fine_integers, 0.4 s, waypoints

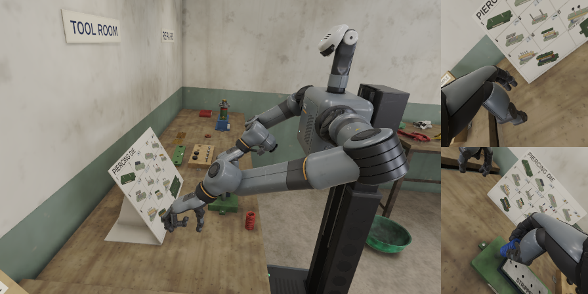R 422 81 130, 4 0 -100, 95 30 3, 19, tips 17 28 123, 25 62 125, 6 65 124, -14 43 57. L 519 360 110, 0 1 -100, -100 -4 0, 65, tips 17 -6 123, 27 -87 125, 6 -87 125, -13 -40 66. Base. Camera 385 976 633, 7 -92 -38, -99 -10 6
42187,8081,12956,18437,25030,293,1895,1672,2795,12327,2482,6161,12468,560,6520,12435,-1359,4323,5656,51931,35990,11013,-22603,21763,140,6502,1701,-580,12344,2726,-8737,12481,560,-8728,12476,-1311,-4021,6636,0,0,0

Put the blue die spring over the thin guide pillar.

42149,8080,8594,18438,25031,410,406,1880,4611,11779,2386,5250,12158,560,5595,12088,-1351,4332,5659,51929,35979,11024,-22603,21761,144,6498,1694,-594,12346,2743,-8715,12482,560,-8805,12412,-1328,-4019,6647,1,0,2
